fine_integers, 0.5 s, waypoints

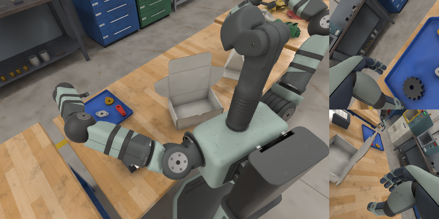R 440 -306 364, -1 0 -100, 50 86 0, 44, tips 12 12 105, 18 68 105, 3 68 105, -11 68 102. L 618 481 107, 0 0 -100, -98 -18 0, 69, tips 12 1 104, 19 -80 105, 5 -80 105, -8 -34 55. Base. Camera -173 327 814, 60 -25 -76, -45 -89 -7
43964,-30632,36358,-8179,-30264,28,4379,1229,1155,10469,1795,6790,10503,324,6799,10478,-1075,6816,10174,61842,48070,10724,-24104,20117,-70,6857,1228,136,10429,1938,-7998,10511,526,-7964,10521,-825,-3413,5532,0,0,0

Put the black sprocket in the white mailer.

43842,-30642,36401,-8183,-30269,21,4416,1240,1133,10469,1791,6809,10504,326,6813,10479,-1070,6754,10175,62152,47586,1494,-24428,19731,-35,7000,1236,188,10427,1945,-8073,10494,556,-8012,10518,-825,-3433,5544,0,0,0
